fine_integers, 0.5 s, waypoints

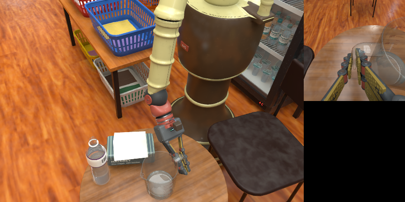R 503 466 666, -2 72 -70, 100 5 2, 8. Camera 859 843 1503, -36 -62 -70, -87 49 1
50336,46570,66618,-16963,-18037,-7366,843

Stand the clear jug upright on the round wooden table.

50303,46750,62795,-16920,-18256,-7526,0
